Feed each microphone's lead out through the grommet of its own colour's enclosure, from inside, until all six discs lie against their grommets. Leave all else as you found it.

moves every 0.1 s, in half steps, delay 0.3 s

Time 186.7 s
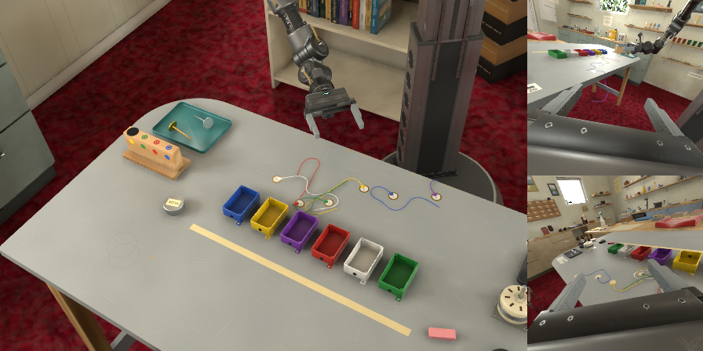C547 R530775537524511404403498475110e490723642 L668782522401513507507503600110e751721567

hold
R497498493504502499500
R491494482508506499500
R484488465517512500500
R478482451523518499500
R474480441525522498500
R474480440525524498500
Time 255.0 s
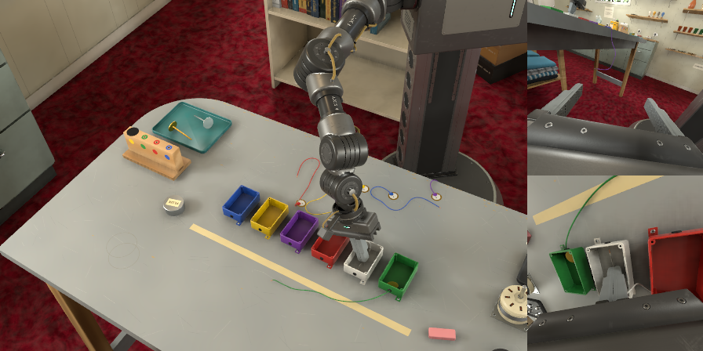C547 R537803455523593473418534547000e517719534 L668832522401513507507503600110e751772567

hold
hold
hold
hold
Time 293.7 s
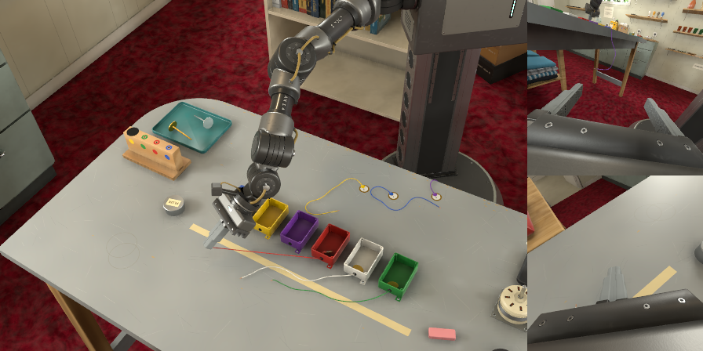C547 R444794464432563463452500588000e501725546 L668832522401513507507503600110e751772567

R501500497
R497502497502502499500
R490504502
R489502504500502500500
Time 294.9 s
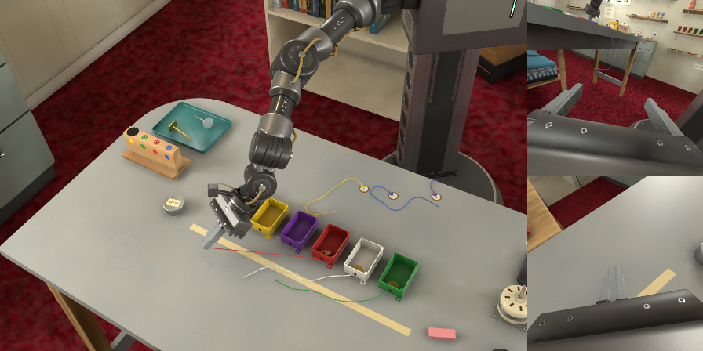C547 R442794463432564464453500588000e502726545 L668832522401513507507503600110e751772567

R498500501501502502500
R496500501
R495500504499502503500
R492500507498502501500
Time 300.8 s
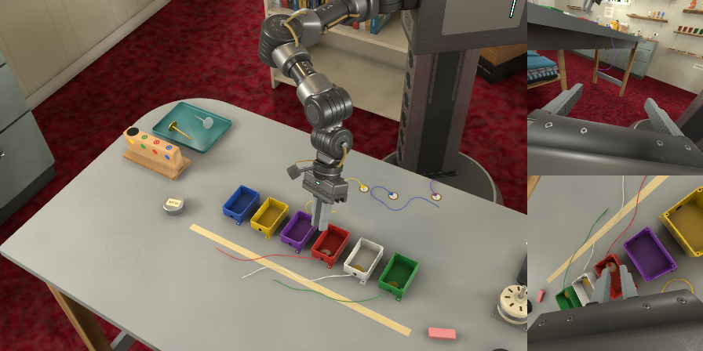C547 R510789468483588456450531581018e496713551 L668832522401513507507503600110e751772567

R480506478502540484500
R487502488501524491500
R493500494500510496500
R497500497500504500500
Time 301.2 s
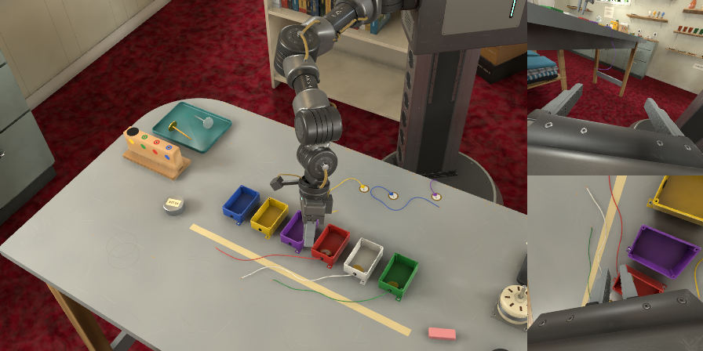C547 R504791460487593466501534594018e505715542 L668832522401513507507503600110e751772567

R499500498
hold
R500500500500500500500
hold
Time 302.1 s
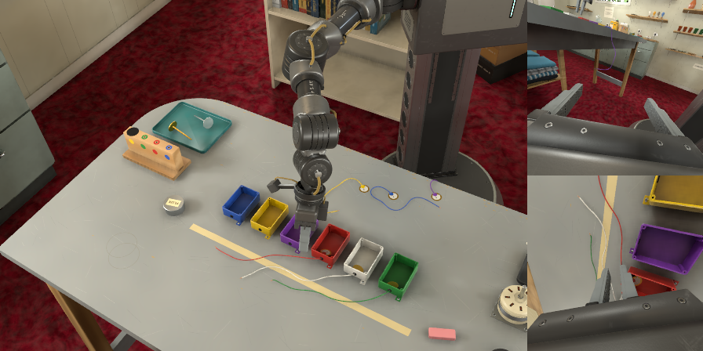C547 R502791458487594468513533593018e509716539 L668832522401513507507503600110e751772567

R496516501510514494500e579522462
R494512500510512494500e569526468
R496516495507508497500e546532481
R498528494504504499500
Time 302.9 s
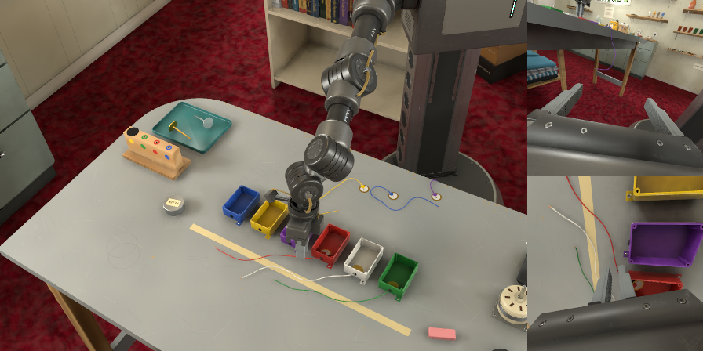C547 R501799457494599485533516593014e533725526 L668832522401513507507503600110e751772567

hold
hold
R500500500500500500486
hold
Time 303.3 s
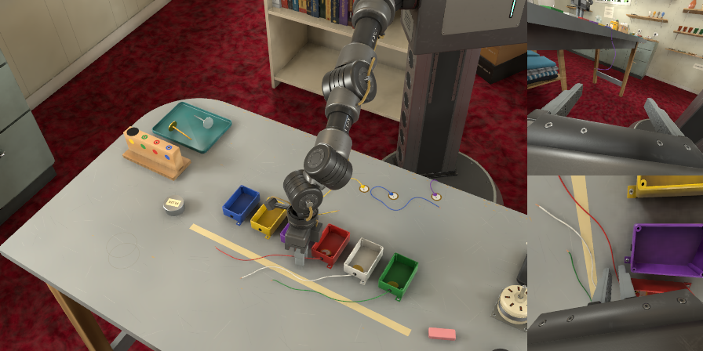C547 R500804457494599486534515593014e534729526 L668832522401513507507503600110e751772567

hold
hold
hold
hold
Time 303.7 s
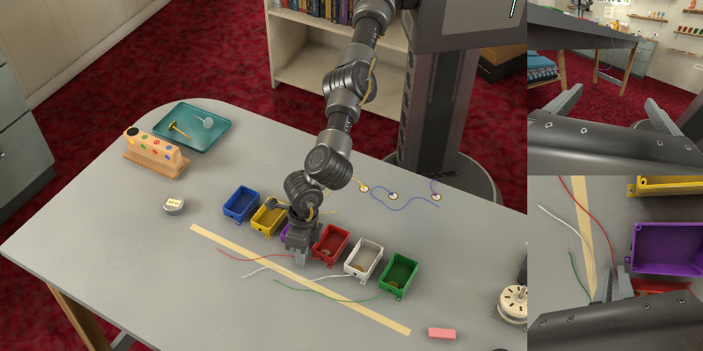C547 R500804457494599486534516593004e534729526 L668832522401513507507503600110e751772567

R498500501498500501500
R497502499493498503500e476482510
R500502500489496504500
R503502503490496506500
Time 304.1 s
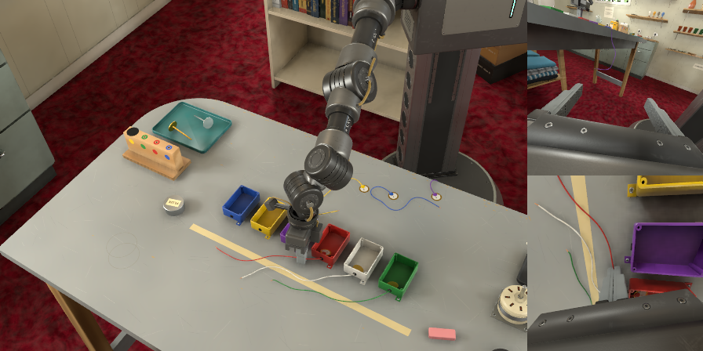C547 R500804457494599486534516593000e534729526 L668832522401513507507503600110e751772567

R502496499488494507500e427484534
R502492495488492507500
R501492493485492506500
R505496491488492507500
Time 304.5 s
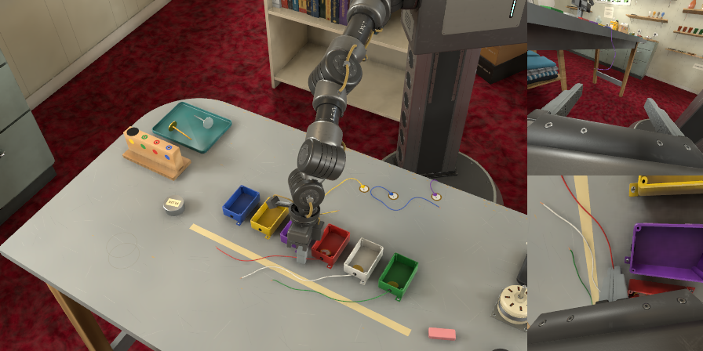C547 R500804457490597478531524592000e525725529 L668832522401513507507503600110e751772567

R504496490490490506500
R506498487490488506500
R504500488490490506500
R502500488490490508500
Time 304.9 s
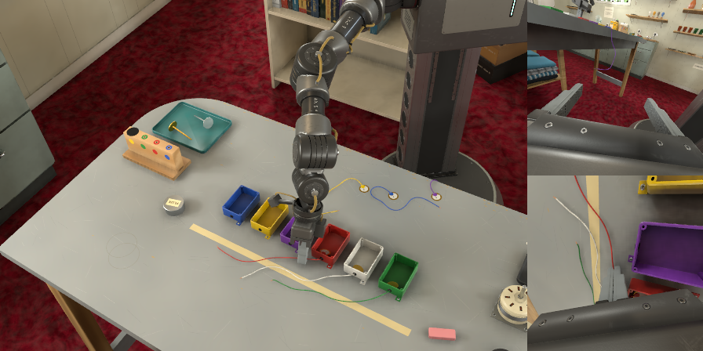C547 R501803455487594469524533591000e513723536 L668832522401513507507503600110e751771567

R504500488490488508500
R506500489490488508500
R507500491492488507500
R507500491495488509500
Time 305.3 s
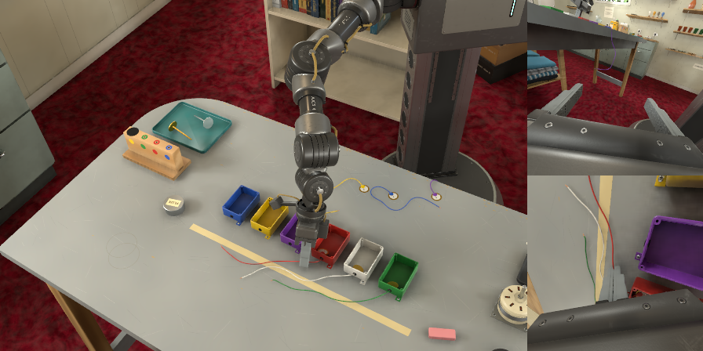C547 R501803453485591461514541590000e510723538 L668832522401513507507503600110e751771567

R507500491495488509500
R507500491494488507500
R505498491494490507500
hold
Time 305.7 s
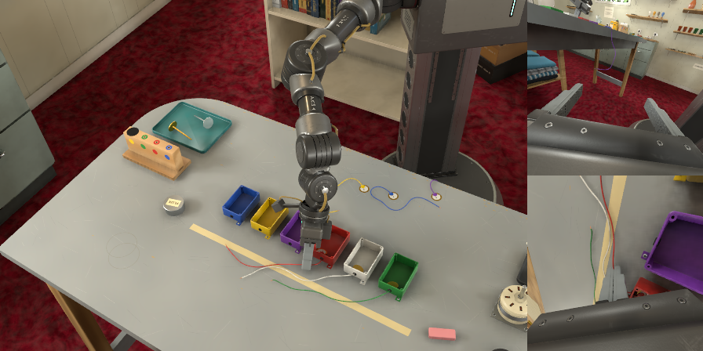C547 R503803451483588456504546589000e508724540 L668832522401513507507503600110e751771567

hold
hold
hold
R499502498498498501500
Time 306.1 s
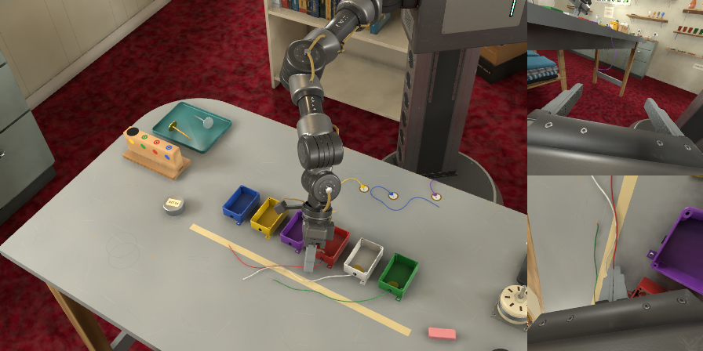C547 R504803449482586452497548588000e507724540 L668832522401513507507503600110e751771567

R497502497
R495502498
R496500495498500501500
R496500495
R494500496496500501500
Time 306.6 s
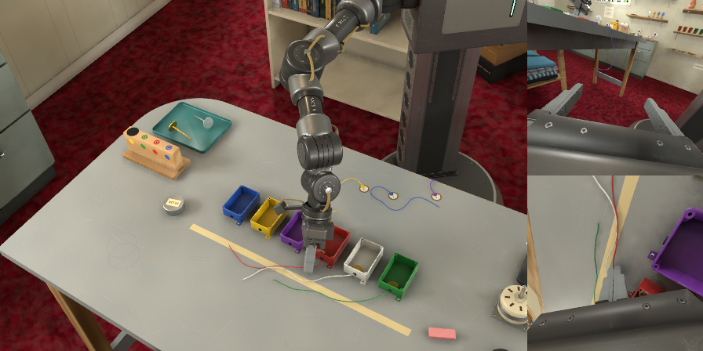C547 R503803449482586451496549587000e507724541 L668832522401513507507503600110e751771567

R494500496
R494500496
R493500494
R493500494499500503500
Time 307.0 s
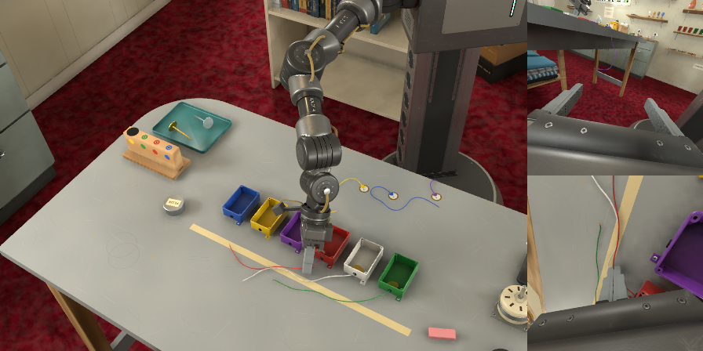C547 R503803448482585450496550587000e507725541 L668832522401513507507503600110e751771567

R493500494
R494500496496500501500
R494500496
R494500496498502501500
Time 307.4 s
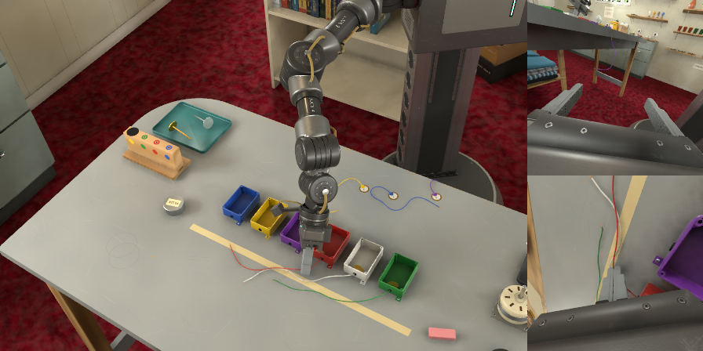C547 R502803447481584450496551586000e507725540 L668832522401513507507503600110e751771567

R493500494498502501500
R493500494
R491500493496500501500
R493502494
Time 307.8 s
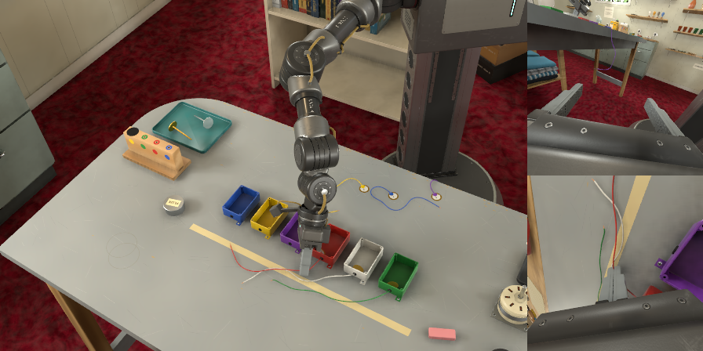C547 R501803447481584448495552585000e507725541 L668832522401513507507503600110e751771567

hold
R494500496
hold
hold
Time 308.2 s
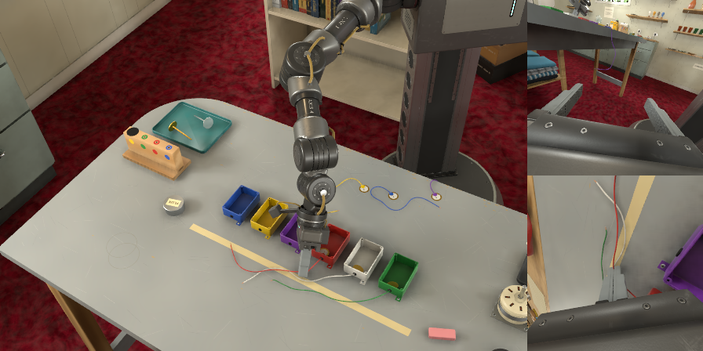C547 R500803446481583447495553585000e507725541 L668832522401513507507503600110e751771567

hold
hold
hold
hold
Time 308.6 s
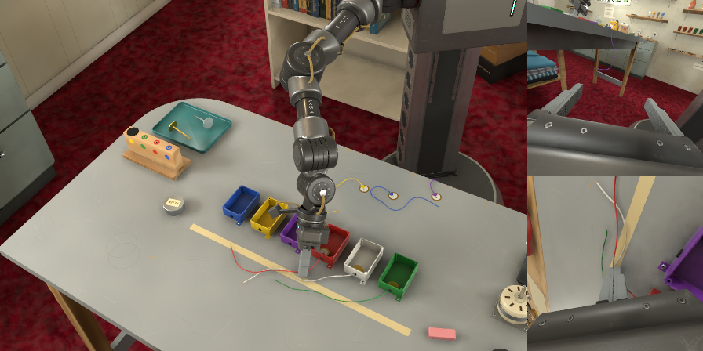C547 R500803446481583447495553585000e507726541 L668832522401513507507503600110e751771567

R499500498
R501500502499502503518
R501500502
hold
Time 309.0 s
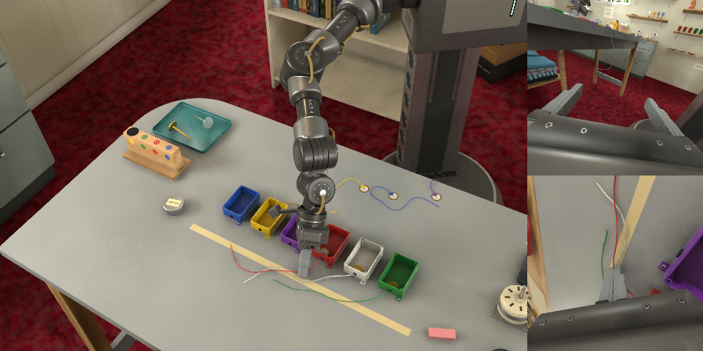C547 R500803446481583447495553585000e507726541 L668832522401513507507503600110e751771567

hold
R501506508
R503492514
R507474523
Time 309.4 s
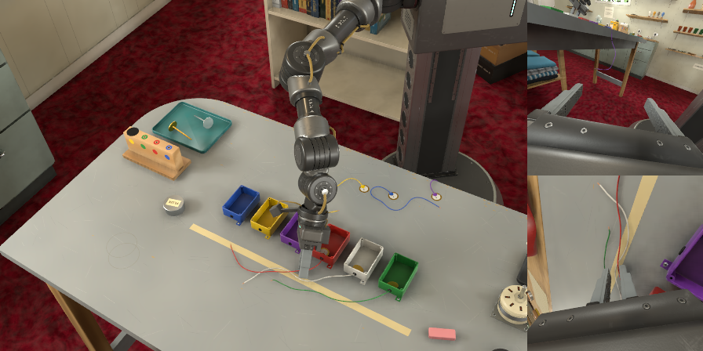C547 R500802445479582446495554584016e507725541 L668832522401513507507503600110e751771567

R515452531503492503500
R521444541507484508500
R531454550513470516500
R540466557516456524500
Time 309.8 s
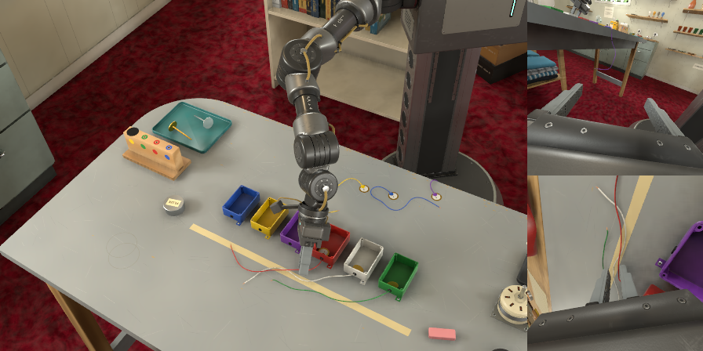C547 R501800448479582447495553584018e504723543 L668832522401513507507503600110e751771567

R542474561519450527500e483458522
R538478558519454525500
R529482545514466518500
R519488527508478510500
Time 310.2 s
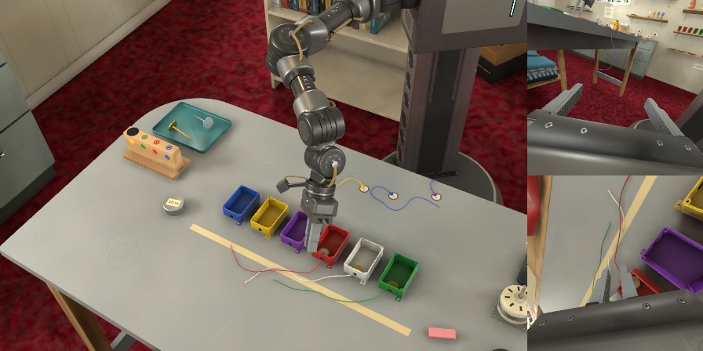C547 R507791457481584449473546585018e498716548 L668832522401513507507503600110e751771567

R508496514506488504500
R502500506503494503500
hold
hold
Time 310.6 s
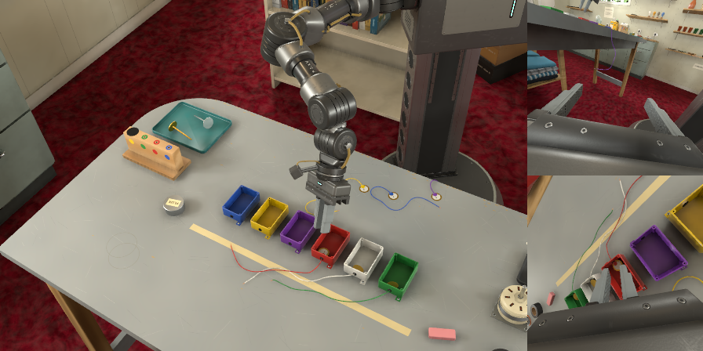C547 R513787467482586452447533578018e496710551 L668832522401513507507503600110e751772567

hold
R502500506503484507495
R503500514509466516500
R503498523514446529500
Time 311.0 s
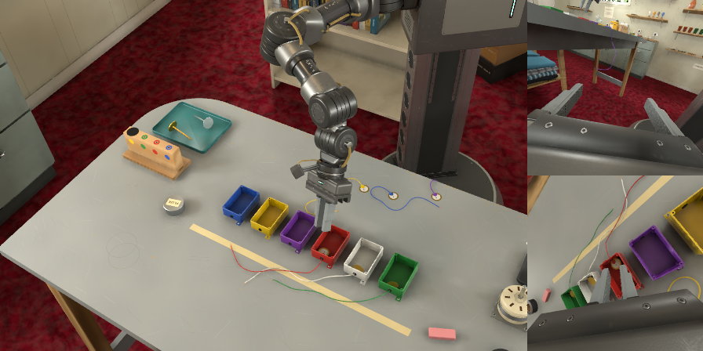C547 R513787467482586453444531577018e496710551 L668832522401513507507503600110e751772567

R504498531517430536500
R506498536522416543500
R507498538522408545500e493478514
R507498538523404547500e491476516
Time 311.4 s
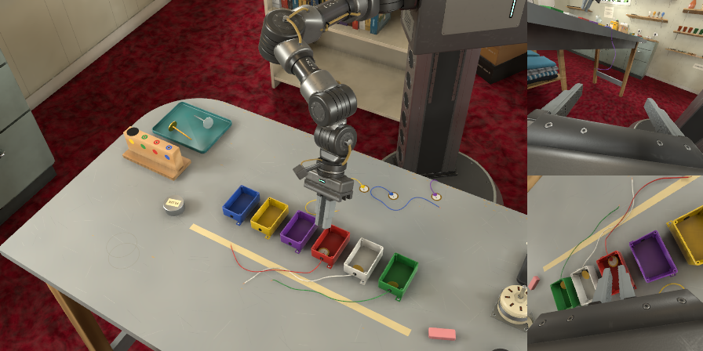C547 R514787470483587454426520564013e496709552 L668832522401513507507503600110e751772567

R505500539522402545500e493480514
R505502539524402544500e487496516
R506504541524402544500e485504517
R505504539522402543500e489496515
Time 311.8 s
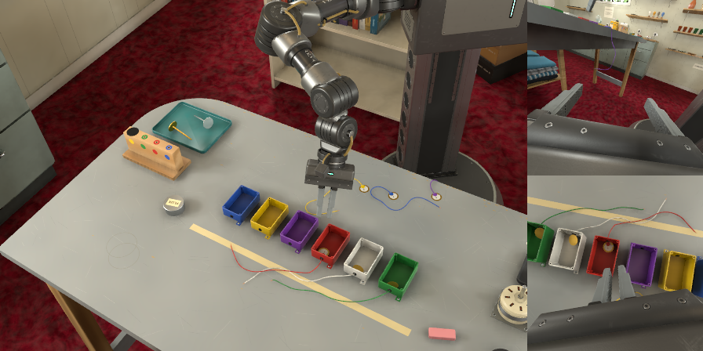C547 R515786477484589456401485507013e494705555 L668832522401513507507503600110e751772567

R507506538521400541500
R507510538522400539500e488506513
R505512539522404539500e489510511
R505512533518414534500
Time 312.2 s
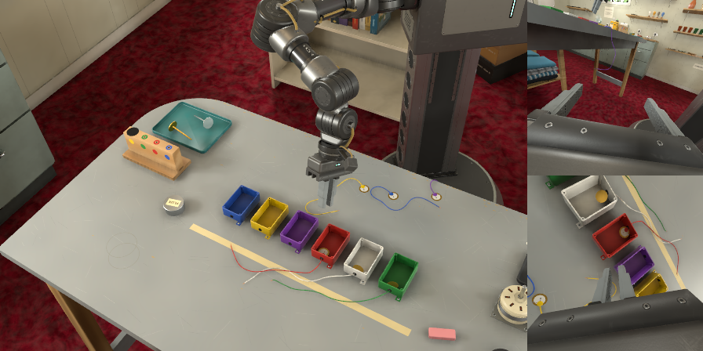C547 R516787485485590460429462440013e492704558 L668832522401513507507503600110e751772567

R504508526515428526500
R504506520509450518500
R503504514506470510500
R500502506504486505500
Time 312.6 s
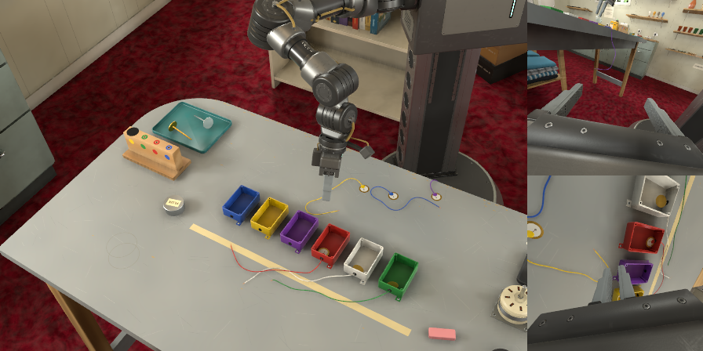C547 R518789493486592464494463407013e489705561 L668832522401513507507503600110e751772567

hold
R500500500501498502500
hold
hold
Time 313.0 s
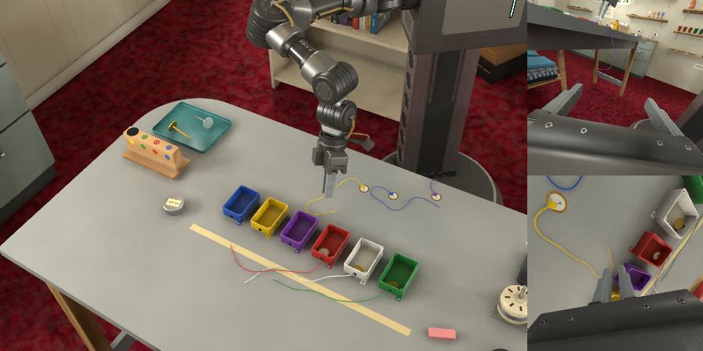C547 R518790496487593465522468408013e489705562 L668832522401513507507503600110e751772567

hold
R498516494515500494500
R496536491532500487500
R494552485545502482500
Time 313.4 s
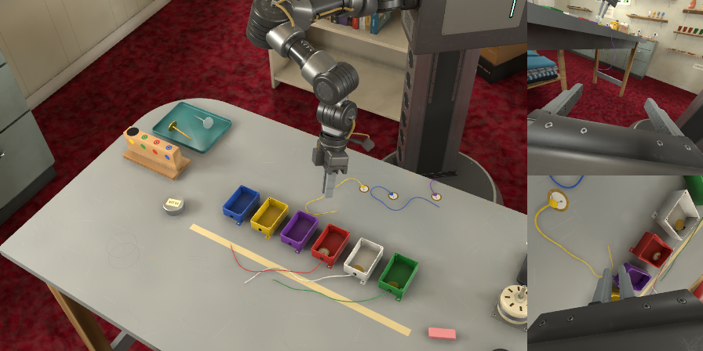C547 R518790496486593465523469408013e489705562 L668832522401513507507503600110e751772567

R494556485548502481500
R496550491533500487500
R499538496517500493500
R498524501
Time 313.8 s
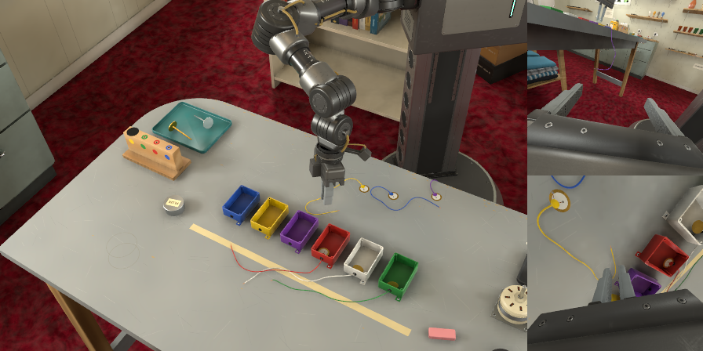C547 R517796494494598484521485403013e494706555 L668832522401513507507503600110e751772567

R498512501
hold
R500502500
hold
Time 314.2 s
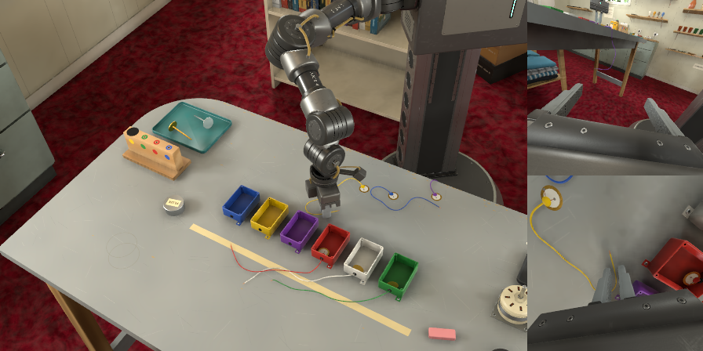C547 R517805493500600500520500402013e501710547 L668832522401513507507503600110e751772567

R500502500500500500487
hold
hold
hold
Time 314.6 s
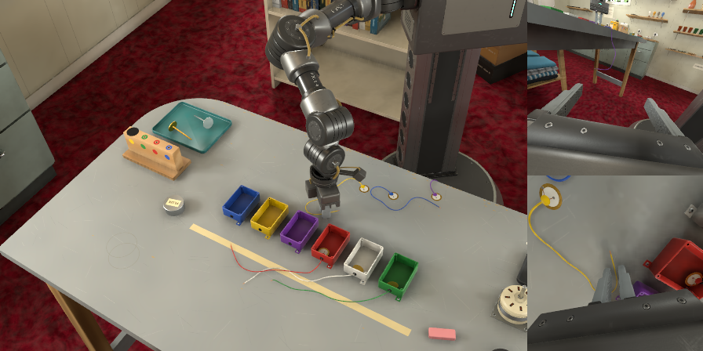C547 R517805493500600500520500402013e501711547 L668832522401513507507503600110e751772567

hold
hold
R499482498
R497462499
R498446501498506501500
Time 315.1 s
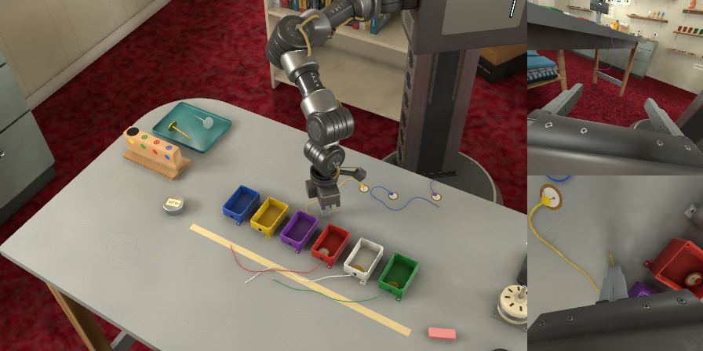C547 R517805493500600500520500402000e501711547 L668832522401513507507503600110e751772567

R498444505496516501500
R494454511493534503500
R487470516488552503500
R485482521482572503500e461496544
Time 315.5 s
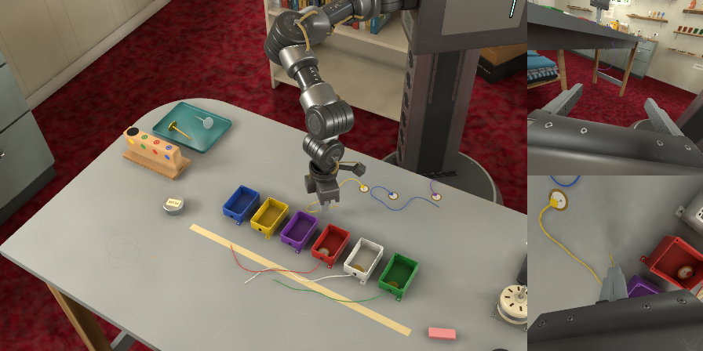C547 R516799493500600500518500402000e500707548 L668832522401513507507503600110e751772567

R482486525478586500500
R483484526475592497500
R480486530474594495500
R477488529473594491500
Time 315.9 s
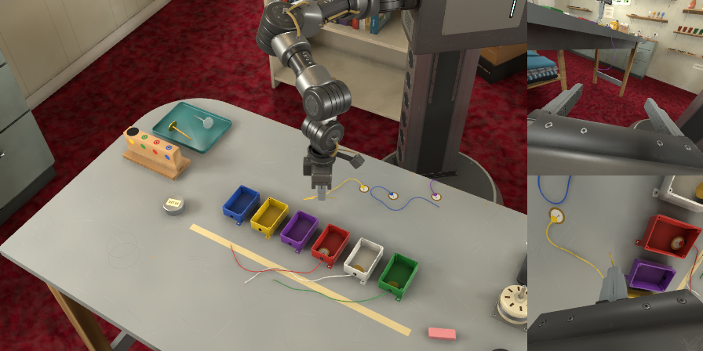C547 R514792496496600492484491402000e494705555 L668832522401513507507503600110e751772567

R474492528471594488500
R473494528471594486500e472512543
R471498529472594483500e474512543
R471498529471592481500e476514542
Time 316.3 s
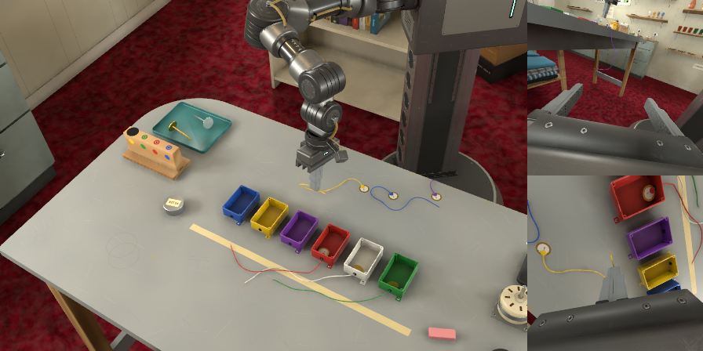C547 R510789502489597478427477435000e486708566 L668832522401513507507503600110e751772567

R469500530470590480500e478518541
R470500527470580480500e479516543
R473500524473570481500
R481500518481550486500
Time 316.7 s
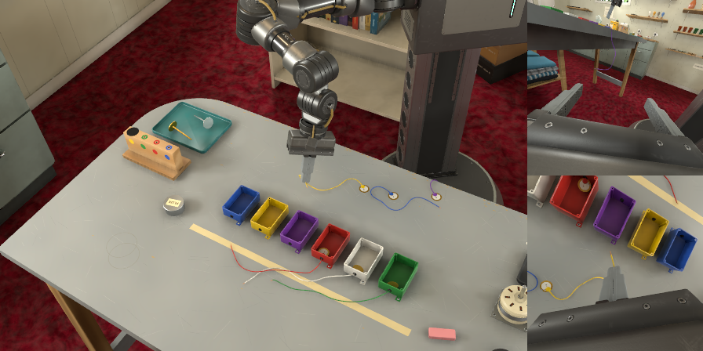C547 R504788508482593468402480500000e480711575 L668832522401513507507503600110e751772567

R489500511488532492500
R495502504494514496500
R498500501497506499500
hold
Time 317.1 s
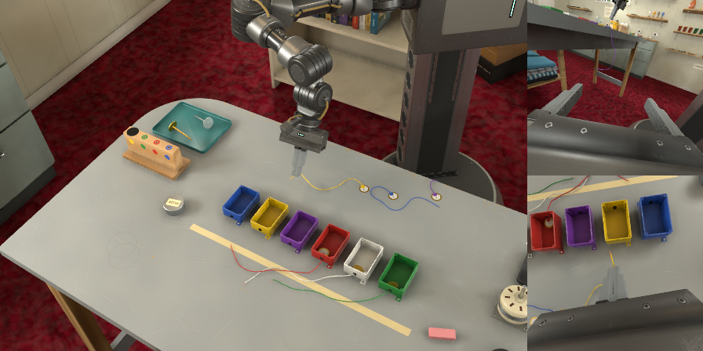C547 R499788513476589461413497549000e476714582 L668832522401513507507503600110e751772567

hold
hold
hold
hold
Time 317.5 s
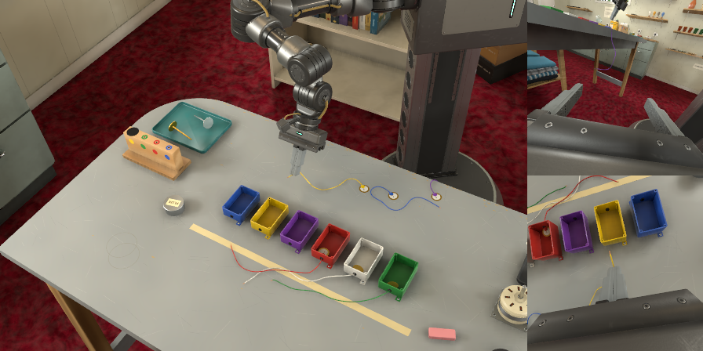C547 R498788513474588460416500555000e476714583 L668832522401513507507503600110e751772567

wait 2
R489500483
R474500463498500501500
R458498439
R445498423496500501500
R437496409
R436496405495502504500
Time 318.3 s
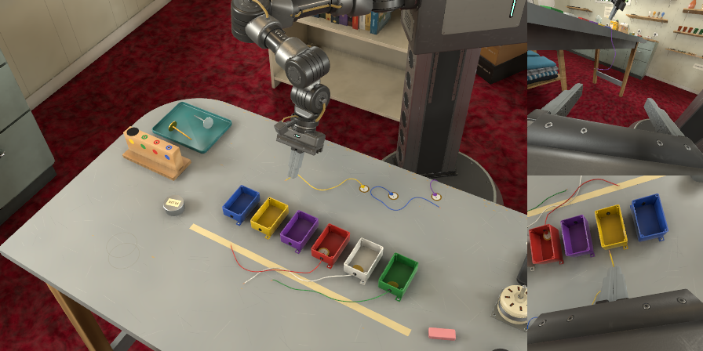C547 R496788510474588460416500555000e476714582 L668832522401513507507503600110e751772567

R435496403e527488450
R435496408494500502500
R440494416494500502500
R451496431
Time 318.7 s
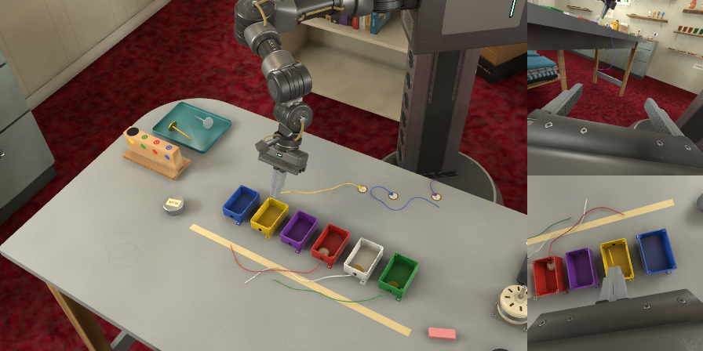C547 R484787492473587459417500555000e479713575 L668832522401513507507503600110e751772567

R468500453500500500500
R484504476504500499500
R505510507510500494500
R520514533515500490500
